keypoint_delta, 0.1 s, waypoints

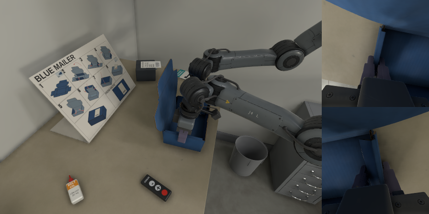R 151 561 636, -4 100 0, 29 1 96, 32. L 88 528 435, -8 100 -2, 28 4 96, 9. Base. Camera 582, 1 66 75, 100 -2 0

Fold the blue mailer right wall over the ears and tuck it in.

R501501499506501523497499492 L503508500497500491503501509 B500501500
